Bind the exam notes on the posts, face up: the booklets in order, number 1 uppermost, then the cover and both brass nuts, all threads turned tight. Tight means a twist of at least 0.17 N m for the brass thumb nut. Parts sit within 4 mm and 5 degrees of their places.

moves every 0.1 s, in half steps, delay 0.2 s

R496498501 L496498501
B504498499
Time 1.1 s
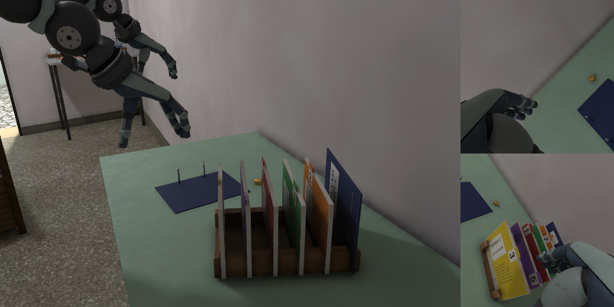C522 R467549400500600501586499552081t513490603i518589604m503590605r489590602e391463396 L451542496501600500415500448081t513510603i518411604m503411605r489410602e362477493

B514494495
B527488490
B537483487
B543480485
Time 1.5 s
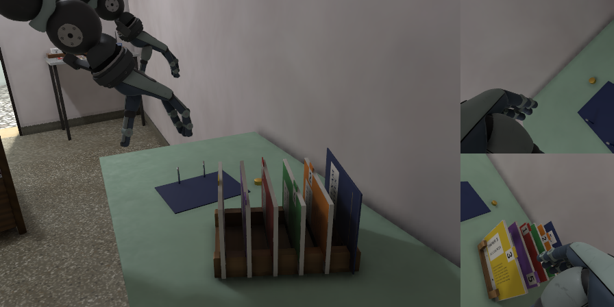C522 R470548399501600501586499551081t513490603i518589604m503590605r489590602e393463396 L455541495501600500414501449081t513510603i518411604m503411605r489410602e365477493

B543479485
B539481486
B530486490
B518492494
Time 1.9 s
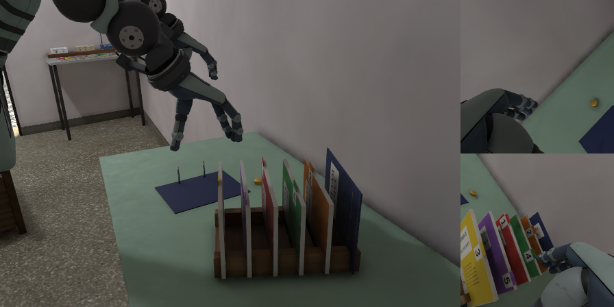C522 R493550394500600501589500547081t513490603i518589604m503590605r489590602e416463395 L483543491500600500412499453081t513510603i518411604m503411605r489410602e393477493

hold
hold
hold
hold
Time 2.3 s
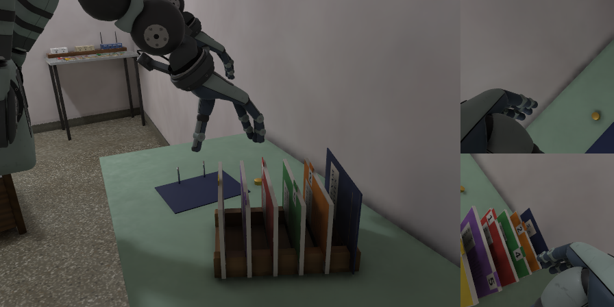C522 R496548393501600501589499546081t513490603i518589604m503590605r489590602e419463395 L487542490500600500411500454081t513510603i518411604m503411605r489410602e398477493

hold
hold
hold
hold
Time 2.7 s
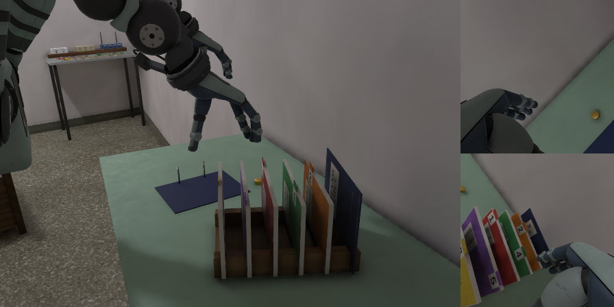C522 R497549393500600501589500546081t513490603i518589604m503590605r489590602e420463395 L488542490500600500411500454081t513510603i518411604m503411605r489410602e398477493

R494496501 E501501
L496500501 E514512
E542535
E573561
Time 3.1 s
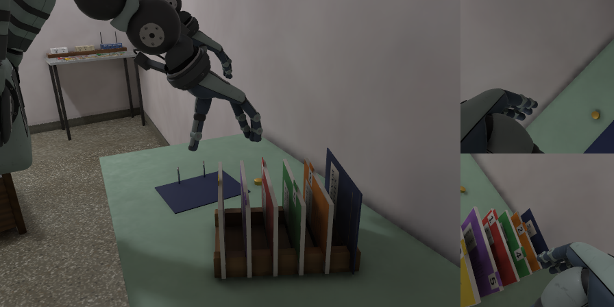C522 R496549393501600501589499546081t513490603i518589604m503590605r489590602e420463395 L487542490501600500411500454081t513510603i518411604m503411605r489410602e398477493

E594579
L496498500 E596580
E577564
hold
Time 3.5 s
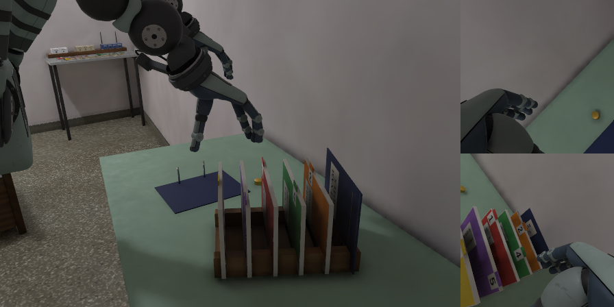C522 R497549393500600501589499546081t513490603i518589604m503590605r489590602e420463395 L488542490500600500411500454081t513510603i518411604m503411605r489410602e398477493

hold
hold
hold
hold
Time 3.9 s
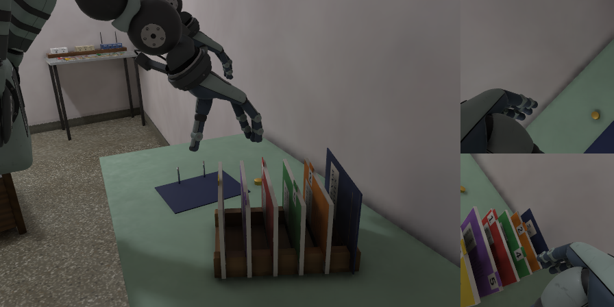C522 R497549393500600501589499546081t513490603i518589604m503590605r489590602e420463395 L488542490500600500411500454081t513510603i518411604m503411605r489410602e398477493

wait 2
R500504506500504500500t500502501i500498501m500497500r500497500 L486514504500514500500t500498501i500502501m500503500r500503500
R504508514499510502500t500506501i500494501m500494500r500494500e513508533 L475530507500530500500t500494501i500506501m500506500r500506500
R504510520498512501500t500509501i500491501m500491500r500491500e516510544 L470534510500536500500t500491501i500509501m500509500r500509500
R504510520498512501500t500510500i500490500m500490500r500490500e515510540 L468534509500534500500t500490500i500510500m500510500r500510500
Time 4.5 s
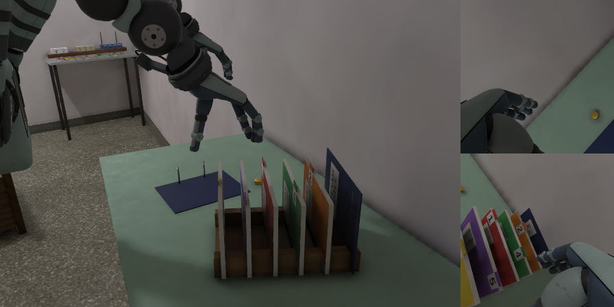C522 R497550393500600501590500543081t513491604i518588605m503588605r489588602e421464398 L486544490500600500408500461081t513509604i518412605m503412605r489412602e396477498

R506510516498512501500t500511500i500490500m500489500r500489500e514510531 L469536505498534499500t500489500i500510500m500511500r500511500
R507510512499510502500t500511500i500490500m500489500r500489500e511508526 L470534503498534499500t500497500i500500499m500501500r500506500
R506512514499510502500t500511500i500489500m500489500r500489500e511510526 L470534503500534500500t500493500i500503500m500502500r500506500
R507512519498512499500t500511500i500489500m500489500r500489500e508510528 L471534506500534500500t500498500m500502500r500501500
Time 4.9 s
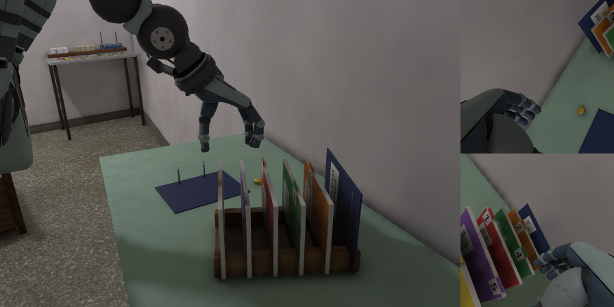C522 R499552397499600499593501536062t513502604i518576605m503577605r490577602e423465404 L481551492500600500401500483062t513498604i518424605m503423605r490423602e393477506

R506512521498512499500t500511500i500489500m500489500r500489500 L471536508500536500500t500496500i500506500m500505500r500503500
R507514519500512500500t500510500i500489500m500489500r500489500 L471534506500536500500t499500500i500501500m500502500
R507514519500512500500t500509500i500494500m500495500r500495500 L471534506500534500500t500493500i500503500m500501500
R507514519498512499500t500503500i500496500m500495500r500496500 L471534506499534502500t500499500i500501500m500501500
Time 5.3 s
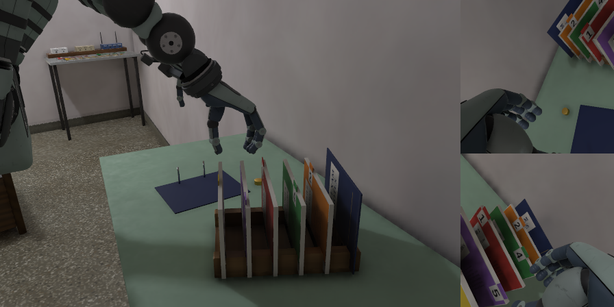C522 R501555401498600499596503527032t513517605i518561606m503561605r490561602e425467411 L474560493500600500401500514053t513493605i518428605m503427605r490428602e390480518

R506516521498510499500t500503500i500498500e509510519 L471534506499534502500t500497500i500503500
R506518523500510500500t500503499i500496499r500498500 L471534506498534499500t500502500i500501500m500502500
R506518523501512498500t500501500i500499500 L471536506500534500500
R506518523501512498500t500501500 L472536504500534500500i500499500
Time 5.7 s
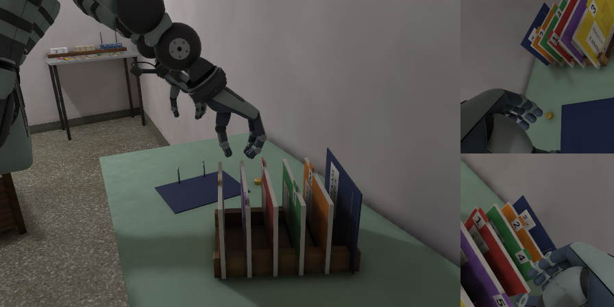C522 R503559406497600498598503518020t513523605i518555606m503555605r490556602e426470415 L468568494500600500408500539049t513490605i518430605m504428605r490429602e388484526

R504516522501510498500 L472536504500534500500
R504516520501508498500 L472540504500534500500
R502518521501508498500e507508511 L475556505500530500500
R502518521501510498500e508504500 L480572504500524500500
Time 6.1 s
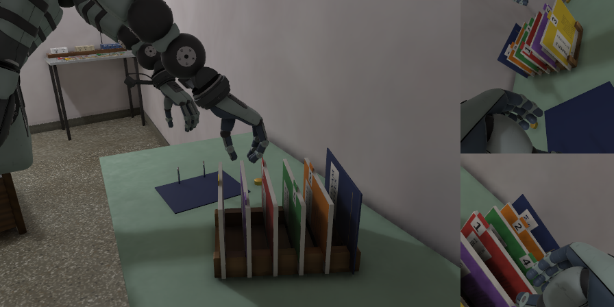C522 R505563411498600499599502511018t513524604i518554606m503555605r490555602e427472420 L463576496500600500419500559050t513492605i518429605m504429605r490429602e388487529

R503516520501510498500e509502497 L489576501500514500500
R503516518501508498500e511504497 L494570498500506500500
R501510511e509504497 L496542499
Re504502499 L498512499
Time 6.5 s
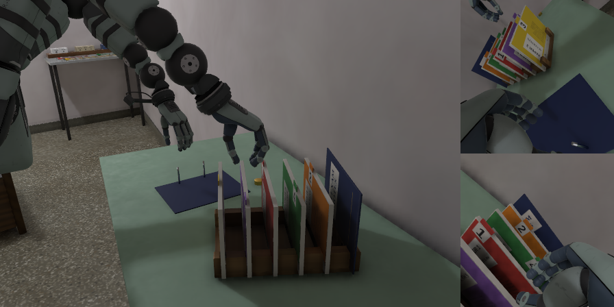C522 R506567416499600499600501503018t513524604i518555606m503555605r490555602e429473421 L459592497500600500432500573050t513492605i518429605m504429605r490429602e395498533

hold
hold
L498498499
hold
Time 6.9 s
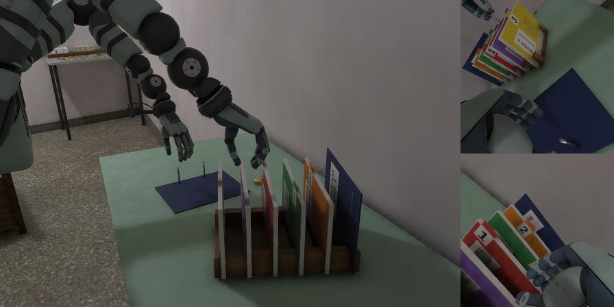C522 R506568417500600500600500502018t513524604i518555606m503555605r490555602e429473420 L459596497500600500432500573050t513492605i518429605m504429605r490429602e396499534

L500512500
R498498499 L501532498
L499546496
L499550498
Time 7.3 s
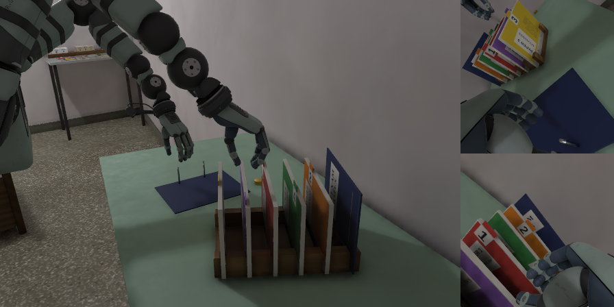C522 R506568417500600500600500502018t513524604i518555606m503555605r490555602e429473420 L459597497500600500432500573050t513492605i518429605m504429605r490429602e396500534

L495542503
L488526511
L480512517
L478504518
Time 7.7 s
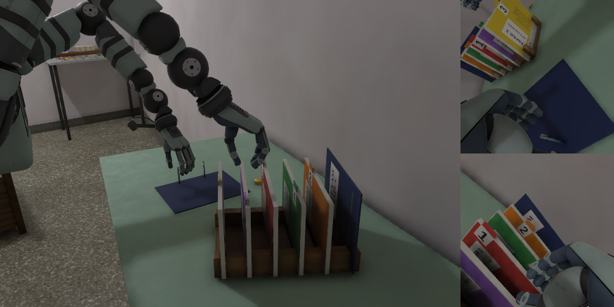C522 R506568417500600500600500502018t513524604i518555606m503555605r490555602e429473420 L459608497500600500432500573050t513492605i518429605m504429605r490429602e400507535

L477500522
L471498529e472500523
L465498533
L462498537m500501500
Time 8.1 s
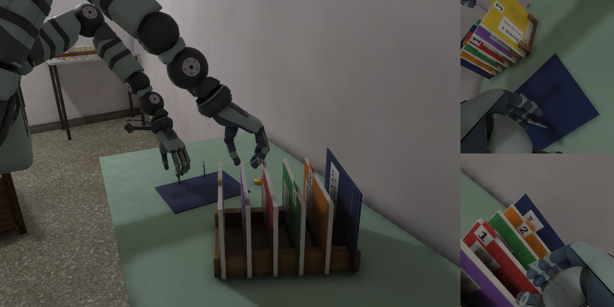C522 R506568417500600500600500502018t513524604i518555606m503555605r490555602e429473420 L455609501500600500432500573050t513492605i518429605m504429605r490429602e397507537

L467498532
L476498524
L488492511i500501500m500501500
L501482496
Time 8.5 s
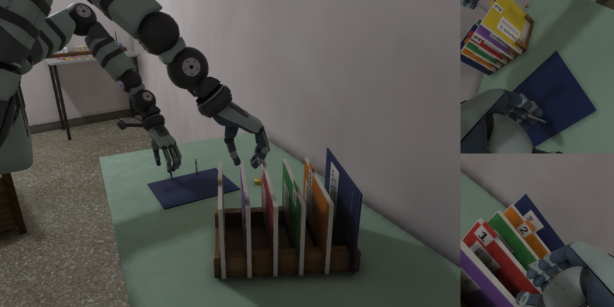C522 R506568417500600500600500502018t513524604i518555606m503555605r490555602e429473420 L447609510500600500432500573050t513492605i518429605m503429605r490429602e389506543

L507458490
L505432491
L497416503500496500500
L489410517500490500500
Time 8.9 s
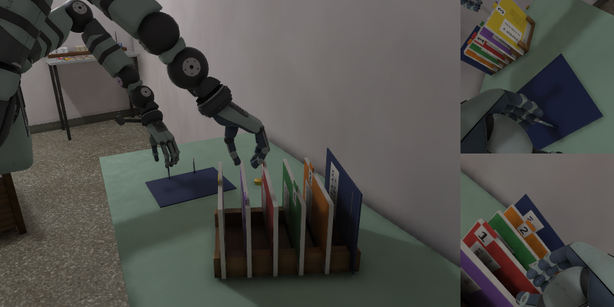C522 R506568417500600499600500502018t513524604i518555606m503555605r490555602e429473420 L447604510500600500432500573050t513492605i518430605m503429605r490429602e388503542

L481418536500482500500
L473434557500474500500e424472511
L466446571500466500500
L464452577500464500500
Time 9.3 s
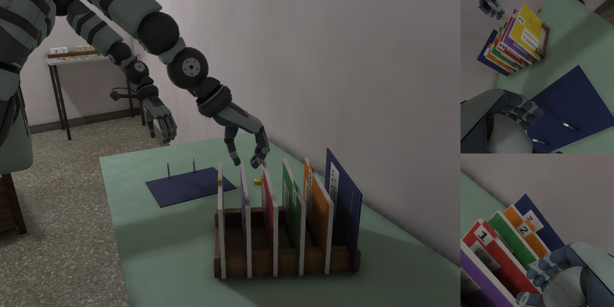C522 R506568417500600500600500502018t513524604i518555606m503555605r490555602e429473420 L445584515500600500425500566050t513492605i518430605m503429605r490429602e371490541

L462454576501464502500
L465454575501464502500
L465456575502464501500
L465456575502464501500
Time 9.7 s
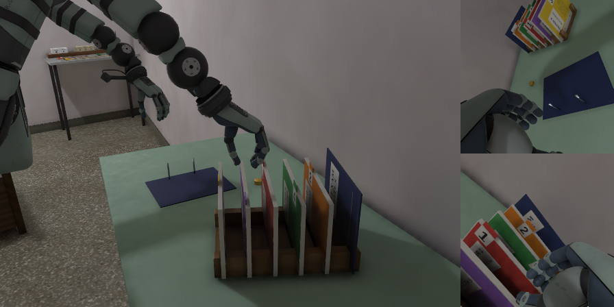C522 R506568417500600499600500502018t513524604i518555606m503555605r490555602e429473420 L438575530500600500411500546050t513492605i518430605m503429605r490429602e358488542

L468460566500468500500
L476470547500476500500
L484480533502482501500e491486487
L487482530502484501500e532444449
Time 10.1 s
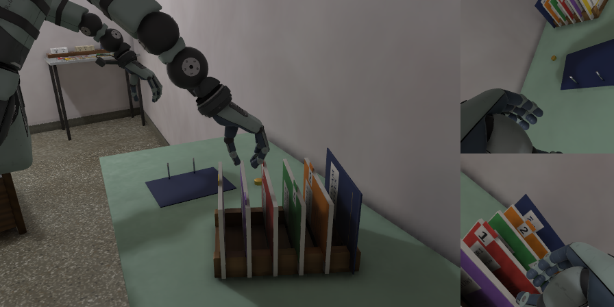C522 R506568417500600500600500502018t513524604i518555606m503555605r490555602e429473420 L430565548500600499402500518050t513492605i518430605m503429605r490429602e343486540

L484478531502484501500e552428430
L476466545502478501500e547446435
L468458564500470500500e534464450
L463454575500466500500e526476462
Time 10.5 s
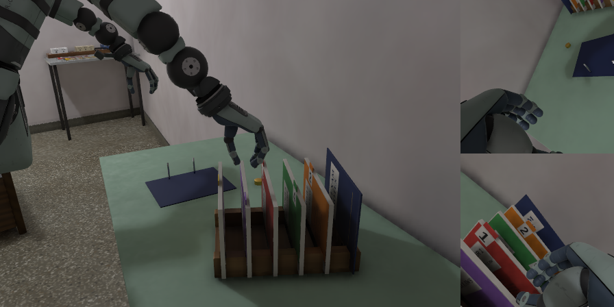C522 R506568417500600499600500502018t513524604i518555606m503555605r490555602e429473421 L427562555500600500400500507050t513492605i518430605m503429605r490429602e348476531

L463456575500464500500e520484475
L475470549500476500500e514492488
L491488516
hold
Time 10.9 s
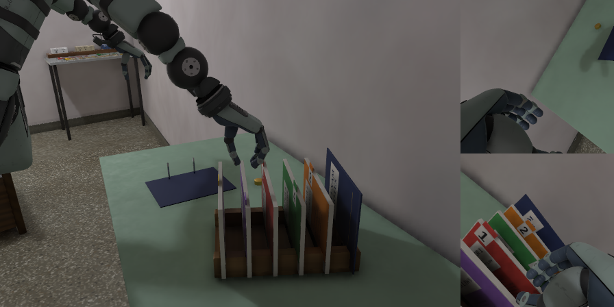C522 R506568417500600499600500502018t513524604i518555606m503555605r490555602e429473420 L420552570500600500402499482050t513492605i518430605m503429605r490429602e353470522

hold
hold
hold
hold
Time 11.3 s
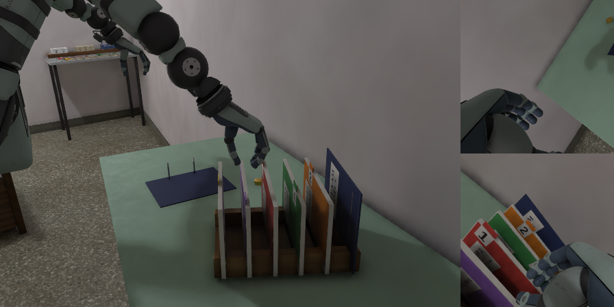C522 R506568417500600499600500502018t513524604i518555606m503555605r490555602e429473421 L419551573500600500402499479050t513492605i518430605m503429605r490429602e354470521

L497496495
hold
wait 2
R498522499
R498544501502500499500
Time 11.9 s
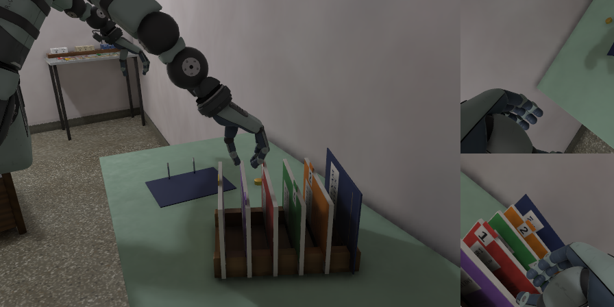C522 R506568417500600499600500502018t513524604i518555606m503555605r490555602e429473421 L419551572500600500402500479050t513492605i518430605m503429605r490429602e354470521

R498560501
R498570499e552528495
R499576498e557534492
R499570496 L499498496
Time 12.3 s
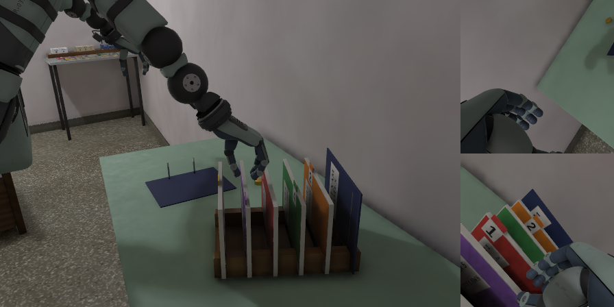C522 R506576418500600500600500502018t513524604i518555606m503555605r490555602e434476422 L419551572500600500402500479050t513492605i518430605m503429605r490429602e354470521

R499542498
hold
hold
hold
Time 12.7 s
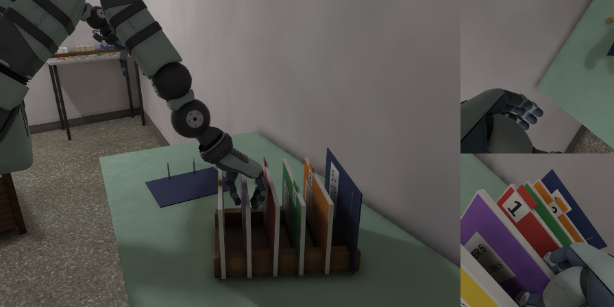C522 R506590418500600500600500502018t513524604i518555606m503555605r490555602e444483422 L419551572499600500402499479050t513492605i518430605m503429605r490429602e354470521

hold
hold
hold
R499498496
